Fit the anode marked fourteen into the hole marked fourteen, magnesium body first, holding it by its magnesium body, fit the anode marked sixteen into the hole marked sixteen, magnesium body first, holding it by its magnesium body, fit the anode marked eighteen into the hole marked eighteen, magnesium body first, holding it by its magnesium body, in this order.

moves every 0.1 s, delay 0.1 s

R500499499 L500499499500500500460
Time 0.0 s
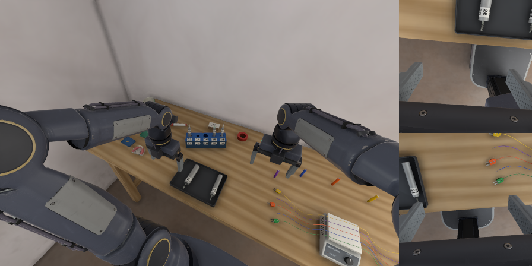C545 R564626327500600500589500454110e563539254 L473634338500600500589500454110e441538277

L502499501500500500460
L505500505501500500460
L512501512
L519501521501501499460
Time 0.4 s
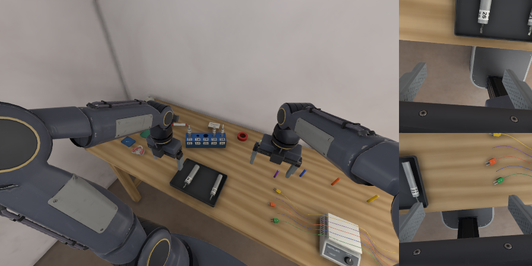C545 R564626328501600500589499454110e563539254 L474634340500600500589500454093e441538278

R501500499 L526502529501501499460
L530502534502501499460
L533503538503501499470
R500499498 L533503539503500499500
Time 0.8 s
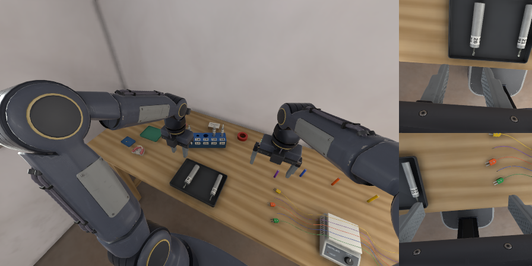C545 R564626328500600500589500454110e563539254 L485635353501600502588500453035e448538291

L534503539503500499500
L534502539502501498500
L534502538502501498500
L533503539503501499500
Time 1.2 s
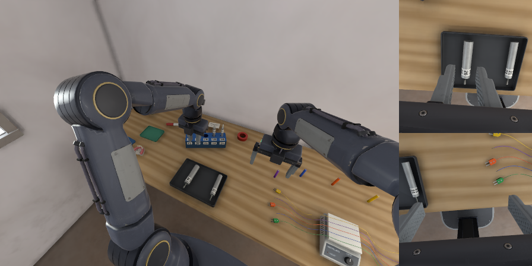C545 R563624327500600500589500454110e562537254 L498635370503600504588499452027e457541306

L533503539503501499500
L534504540503501499500
L534505539503501499500
L533506538503501499500
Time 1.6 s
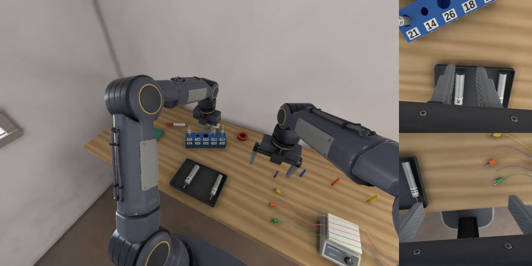C545 R563624327501600500589500454110e562537254 L513637387504600507587500451027e468549320

L531507536
L528508533502500499500
L523507527502500499500
L518505520
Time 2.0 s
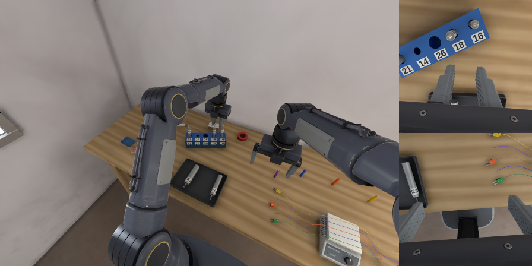C545 R563624327500600500589500454110e562537253 L525640402505599510587500451027e480561331

L513504514
L509503509
L504501505
hold
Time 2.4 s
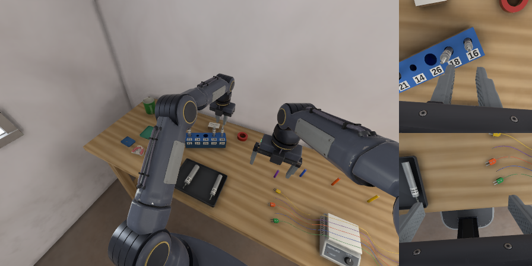C545 R563624327500600500589500454110e562537253 L530642408506599510587500450027e486569336

L500499499
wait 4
L499498498
hold
hold
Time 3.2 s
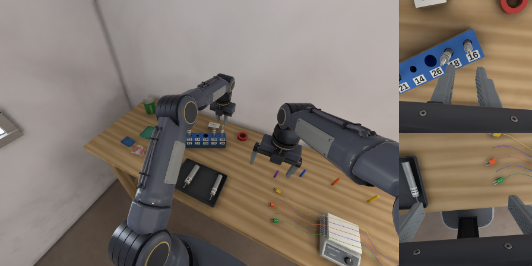C545 R563624327500600500589500454110e562537253 L530642408506599511587500450027e487569336

hold
L501503500
L502508501
L504517503
L506524505500500499500
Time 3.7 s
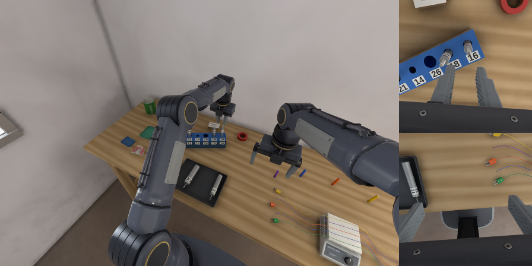C545 R563624327500600500589500454110e562537254 L531643409506599511587500450027e487570336

L507530506
L507531507
L505530505
L503524504
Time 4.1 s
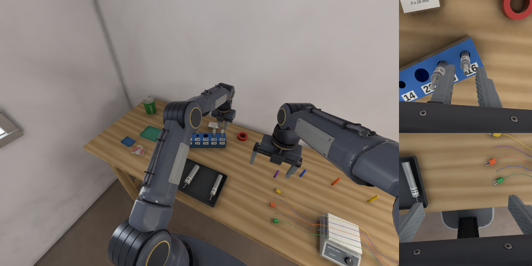C545 R563624327500600500589500454110e562537253 L533656411506599510587499450027e490578340

L502520502
L502515501
L501510500
L500506499
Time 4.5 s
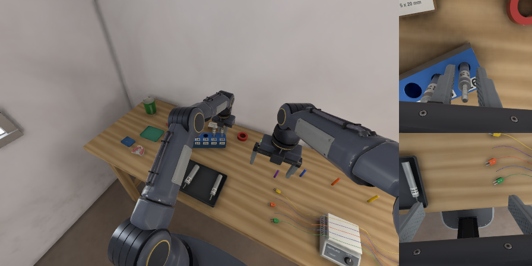C545 R563624327500600500589500454110e562537253 L535665413506599510587499450027e492584342

hold
hold
hold
L500499499500501500473
hold
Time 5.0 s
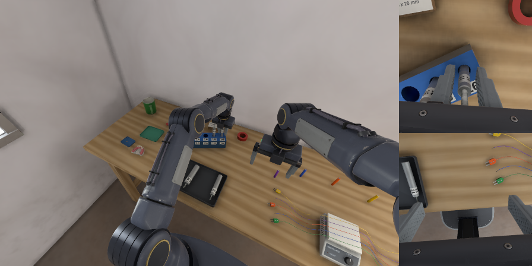C545 R563624327500600500589500454110e562537253 L535667413506599510587500450027e492585343

hold
hold
hold
hold
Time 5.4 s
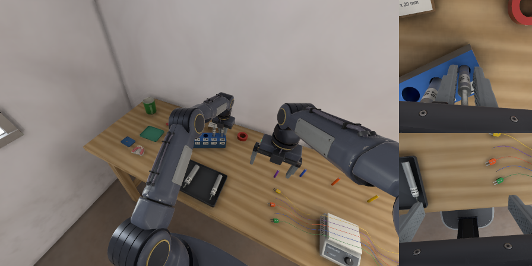C545 R563624327500600500589500454110e562537253 L535667413507599510586500450013e492585343

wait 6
L500497499
L500493499
L500485499
L500477498
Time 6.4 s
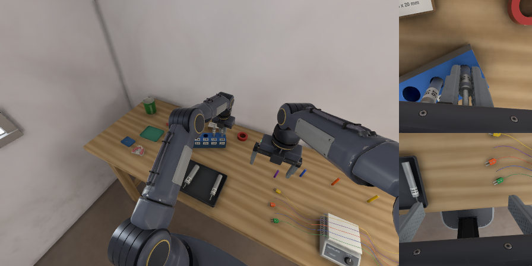C545 R563624327500600500589500454110e562537253 L535666413507599510586499450013e492585342

L500470498
L500467498
L498469495
L495476489
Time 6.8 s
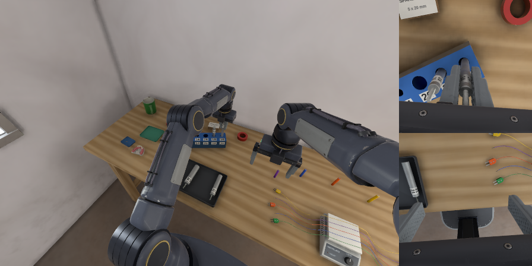C545 R563624327500600500589500454110e562537253 L535655413507599510586500450013e491580341

L491483483
L486490479
L477495480
L466498485
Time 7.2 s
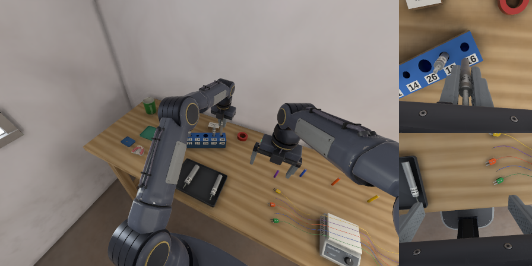C545 R563624327500600500589500454110e562537253 L531647407507599511586500450013e486570336

L459498492
L455499497
L457500502
L463500508
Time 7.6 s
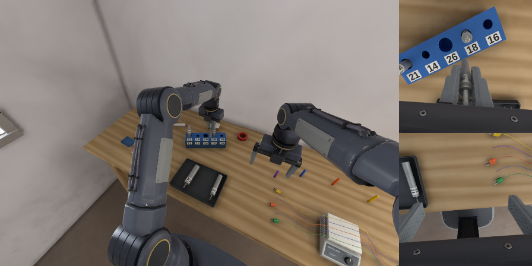C545 R563624327500600500589500454110e562537254 L515647404507599511586499450013e475562333

L470501514
L480502519
L487506518
L493510514
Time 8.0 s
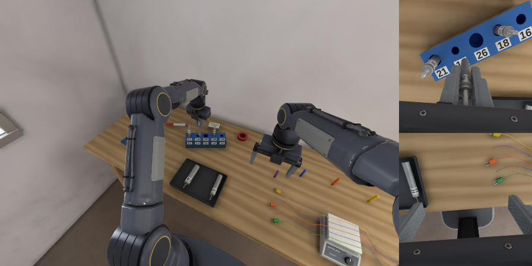C545 R563624327500600500589500454110e562537254 L502648409507599510586499450013e470564335

L497510507
L499507502
L500503500
L500501499
